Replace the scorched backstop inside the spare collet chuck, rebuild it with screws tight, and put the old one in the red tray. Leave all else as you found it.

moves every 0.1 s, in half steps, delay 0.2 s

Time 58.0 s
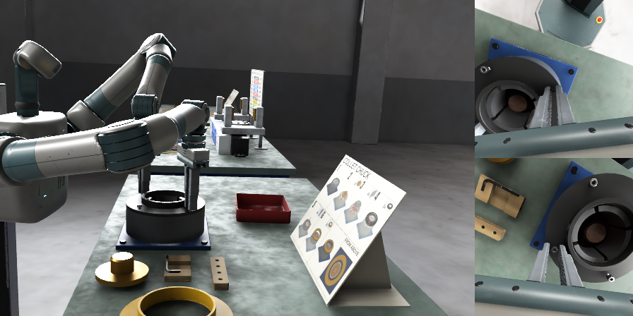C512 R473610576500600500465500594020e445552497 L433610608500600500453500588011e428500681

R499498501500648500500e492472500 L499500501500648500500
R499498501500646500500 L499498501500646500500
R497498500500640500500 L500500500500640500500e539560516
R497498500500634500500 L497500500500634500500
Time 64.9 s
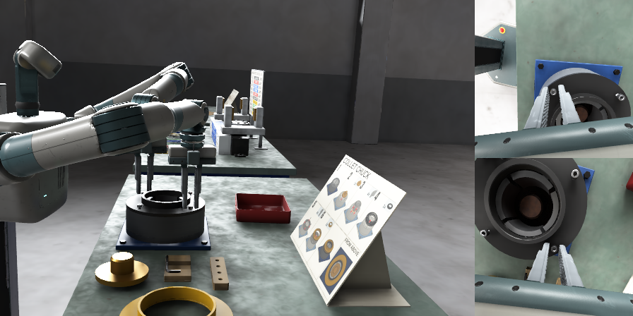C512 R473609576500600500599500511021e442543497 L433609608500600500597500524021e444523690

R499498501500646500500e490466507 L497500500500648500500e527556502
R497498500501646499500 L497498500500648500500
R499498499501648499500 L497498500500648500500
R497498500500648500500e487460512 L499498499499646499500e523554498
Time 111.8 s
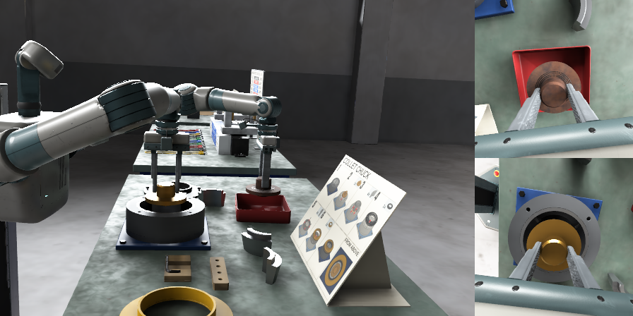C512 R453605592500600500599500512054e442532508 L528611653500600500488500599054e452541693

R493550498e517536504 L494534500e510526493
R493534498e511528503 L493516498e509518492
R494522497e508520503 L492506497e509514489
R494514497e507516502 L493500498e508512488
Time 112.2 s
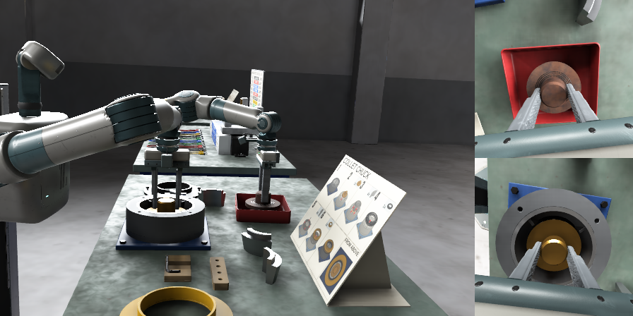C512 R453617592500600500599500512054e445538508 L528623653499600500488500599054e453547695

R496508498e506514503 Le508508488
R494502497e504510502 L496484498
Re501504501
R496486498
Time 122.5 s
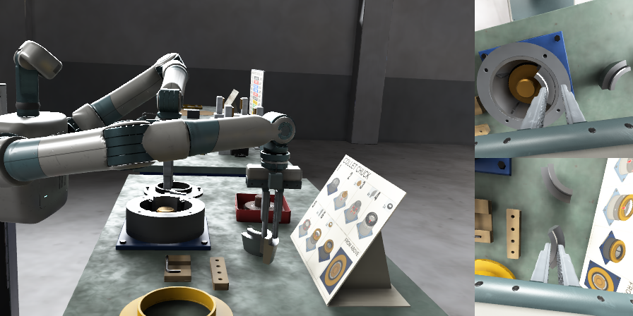C512 R526608530500600500600500508014e446551500 L451604613500600500500500600030e438516693

R395452616501498501500 L500518639501566501500e458568629
R392460619501498501500 L500524639503564500500e453572623
R390462620501498501500 L500530630503560500500e449572610
R389464621 L499536602501546499500
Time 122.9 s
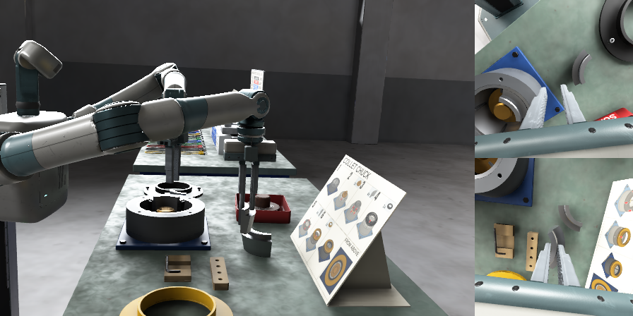C512 R510598548500600500600500509014e442542497 L452606636500600499537501593030e431524716

R388468620501498501500 L497540568501532499500
R389476619 L497530532
R391482617500496500500
R391488617 L499504501
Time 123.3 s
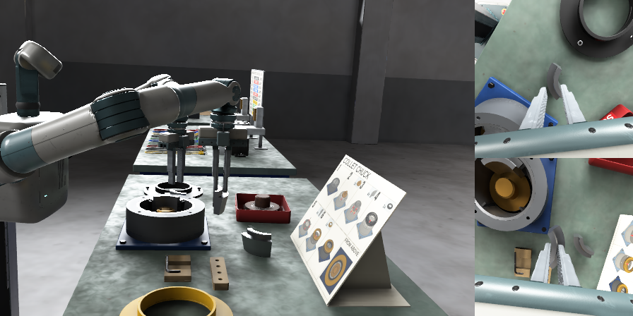C512 R491593569500600500599500510014e441536500 L452612653500600499560501580030e423536732

R396492615e509474563
R417508590e511486553
R445524559e511500536
R472522529e509508516
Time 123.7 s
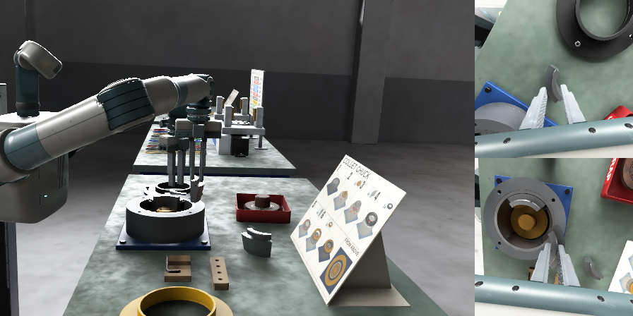C512 R474592589500600499599500512014e442531509 L452614654500600500561500579030e423537733

Re507508507
hold
hold
hold
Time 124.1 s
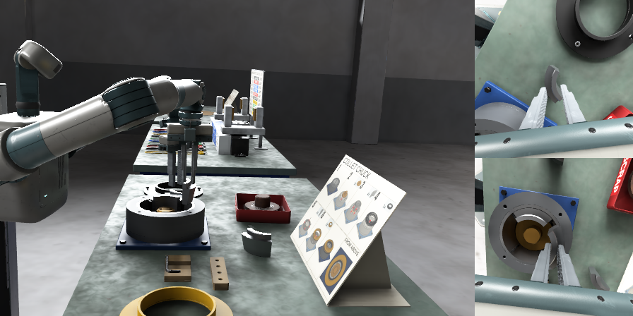C512 R469596594500600500599500512014e443531513 L452614654500600500561500579030e423537733

R496516498 L497514500
R496538498 L499530501500498500500
R492552497 L497538503
R490548498501498501500 L499534501
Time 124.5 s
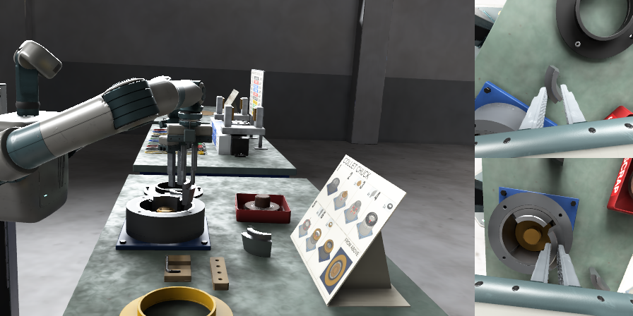C512 R469598594500600500599500512014e444531513 L452615654500600500561500579030e423537733

R486540497e507522493 L496528498500498500500
R486538497e506520495 L496522498
R487530498e506516497 L496514498
R490522498e506514500
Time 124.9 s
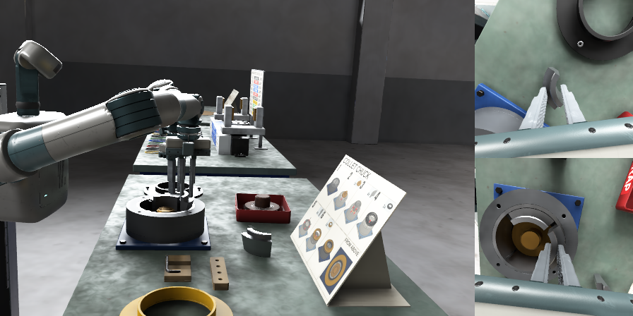C512 R468607594500600500599500512014e446536512 L452621654500600500560500580030e424541734

R493510498e503508500 L499500499
hold
hold
hold
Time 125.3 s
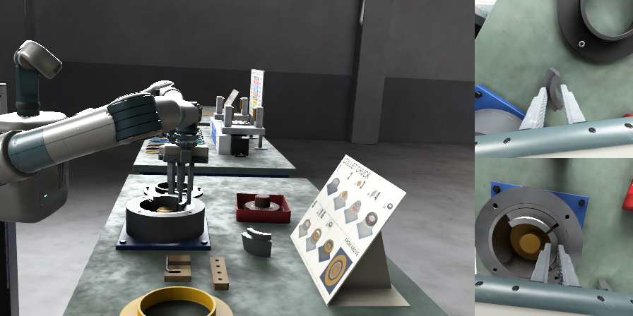C512 R466612594500600500599500512014e446539512 L452623654500600500560500580030e425542734

R497500497500500500516 L499498499500500500470
L499500499
R497498497 L497498497
R499492499 L499492499
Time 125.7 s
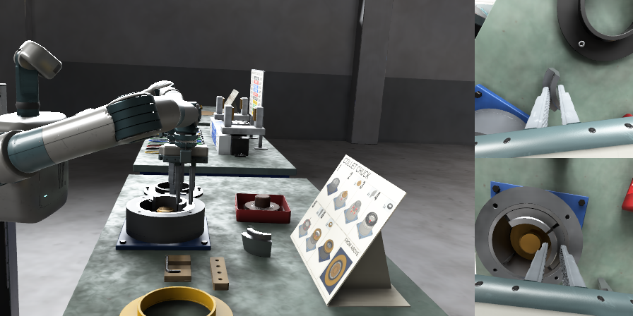C512 R466612594500600500599500512030e446538511 L452623654500600500560500580014e425542734

R506468495 L499468499
R518444487500494500500 L497438497e489468494
R555446465500476500500 L495402488e486450488
R594468440500456500500 L491378476501504499500e490438477
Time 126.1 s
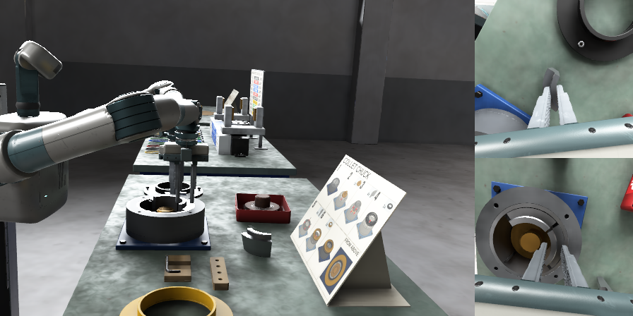C512 R467610594500600500599500513030e446538511 L452621655500600500560500580014e425542734

R626494422500442500500 L488376446501516499500e506434456
R642508415500438500500 L482388416500532500500e524432432
R644516414499436499500 L475412384500544500500e542434410
R644520414499438499500 L467432367500550500500e552440392
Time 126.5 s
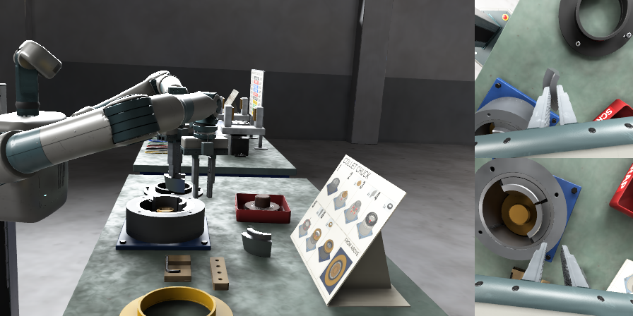C512 R483604584499600500593501537030e446539508 L451603650500600500564500577014e423532731

R641522417500438497500 L462456356499552499500e559450375
R635524419500440497500 L461474351499552499500e561462368
R607532436499452496500 L462486350499554499500e561472360
R574536453499466496500 L461490348500554500500e557480355
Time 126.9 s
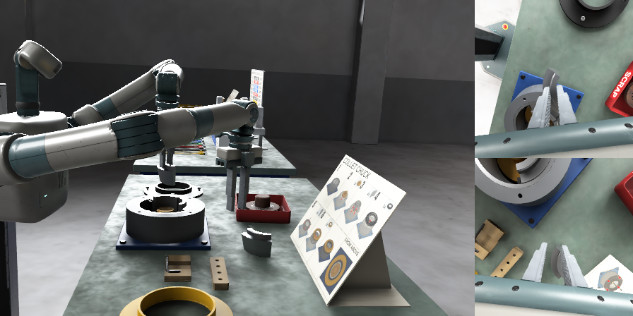C512 R508608570498600501573501568030e448547509 L446593627500600501583500555014e431521713

R539528475 L462492350499554501500e550488353
R516512488499492496500 L465496358499550501500e542496360
R503502497 L472512390497538500500e536508391
L480524428499524499500e527516426
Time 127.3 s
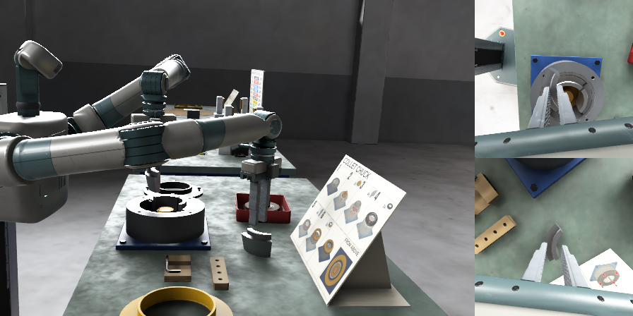C512 R521613562499600501559500581030e451553514 L440592602500600501596500526014e440517689

L489524467499512499500e518518464
Le509512486
hold
L499494501
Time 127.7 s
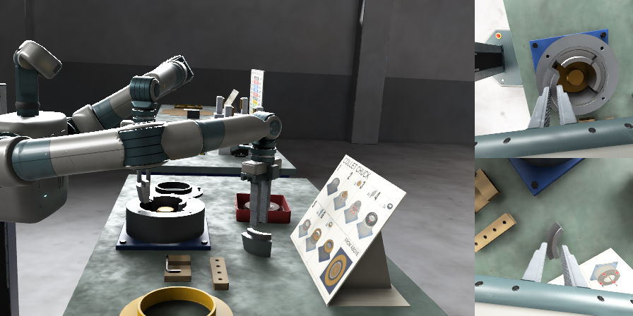C512 R521614562500600500558500581030e451553514 L437596590500600501599500512014e445518673

hold
hold
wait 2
L499494501
hold
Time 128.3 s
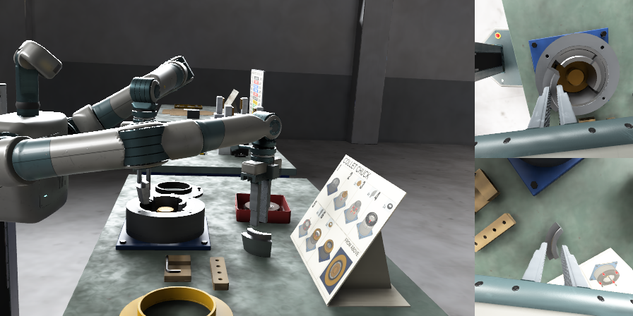C512 R521614562500600500559500581030e451553514 L437596590500600500599500512014e445518673

hold
R496514501500492500500 L497516503500502500500
R496530501500486500500 L498538504
R496538501 L501550507e518530499
R497536503500492500500 L507548505e518530499
R496528501 L508542503e516526499
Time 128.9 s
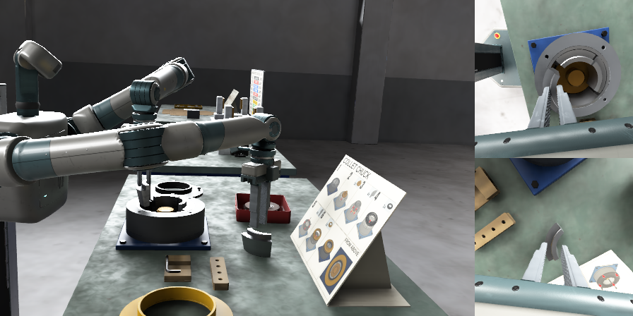C512 R521616562500600500556500583030e451555513 L437600590500600500599500511014e446520673

R496522501 L507538502e516528499
R497514500 L506532500e513524499
L504522502e510520499
L501510501e506512500
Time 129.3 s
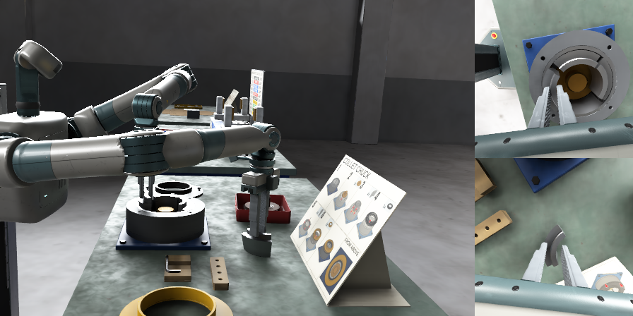C512 R521622562500600500553500585030e452558512 L439609591500600500599500511014e449524673

Le504506502
hold
hold
hold
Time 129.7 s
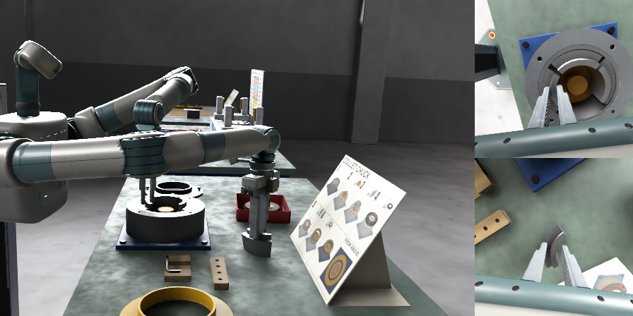C512 R521623562500600500553500585030e452558512 L439612591500600500599500511014e450526672

hold
R494496503 L499500501500500500516
L499498501
R496496504
R497498503500500500470 L499492501
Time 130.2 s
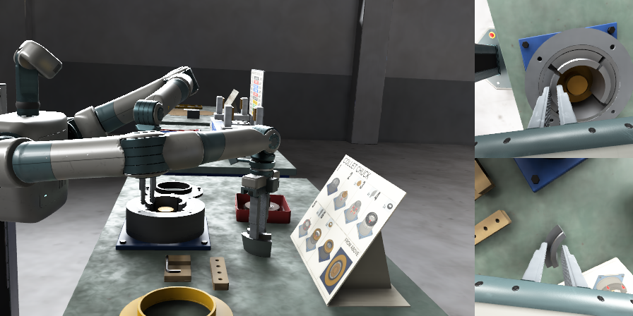C512 R521623562500600500553500585030e452558512 L439612591500600500599500511019e450526672

R497500503 L498468507
L498446521500498500500
L499448564500484500500e470474571
R497492500 L500466609500468500540e461484615
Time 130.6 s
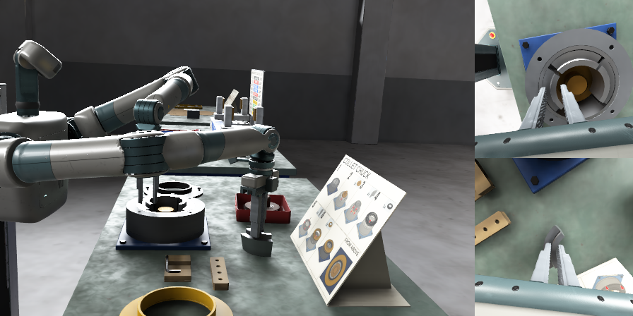C512 R521623563500600500553500585014e452558512 L440611591500600500599500511030e450526673

R497470500 L503488644500458500540e453498647
R494442503 L502500659500454500540e447514658
R483404505 L500506663500454500500e437524659
R464380508499496499500 L498508663501454501500e428534658
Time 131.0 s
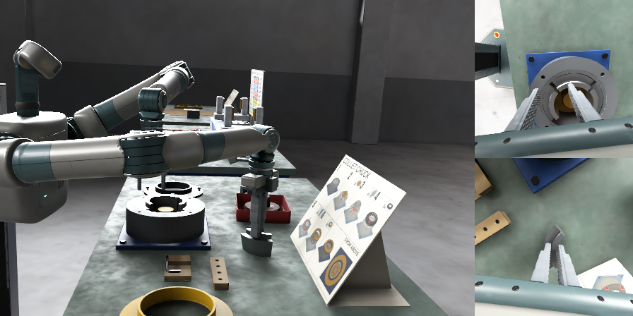C512 R520622563499600500553500585014e452558512 L440604606500600500597500525071e444522689

R434380512499484499500 L498508663501454501500e419542654
R406394519500470500500 L498508663503454500500e411552648
R380418523500462500500 L500510663503454500500e401558640
R365434524501458501500 L502510661503454500500e394566633
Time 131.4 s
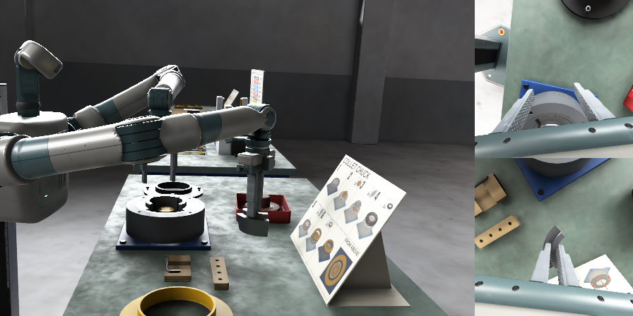C512 R516606564500600499550500586014e449549511 L441606634500600499586501550084e431527718

R356450527501458501500 L502510661503454500500e389572621
R353462527500456503500 L500508663503454500500e385578609
R350476527499456501500 L502510664503454500500e386584594
R349484528499456501500 L503510663503454500500e388588582
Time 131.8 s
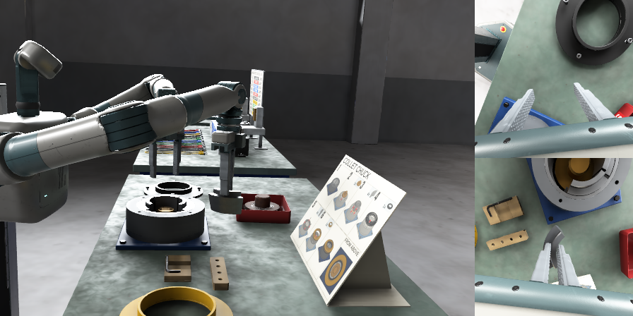C512 R495594568501600500529500596014e444542502 L441607661500600499570501572084e413538742

R350490527501456501500 L502510661503454500500e393586566
R360494525501460501500 L501510654503456500500
R392510518501468501500 L501518625503466500500
R429524511500480503500e502510496 L499526588504476502500
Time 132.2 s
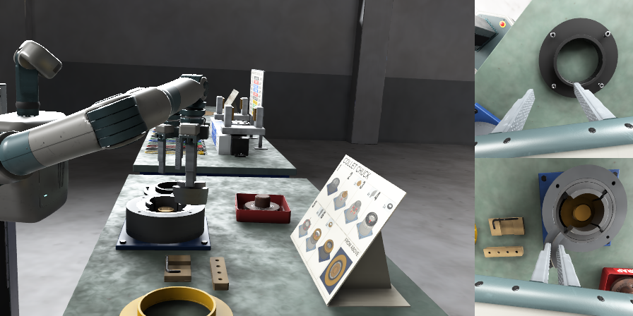C512 R470592574501600499503501600014e440539495 L442609689500600498548501588084e392553758

R463524504500490503500e504512499 L501522548506486500500
R486514499e503506500 L501512521
Re501502501
hold
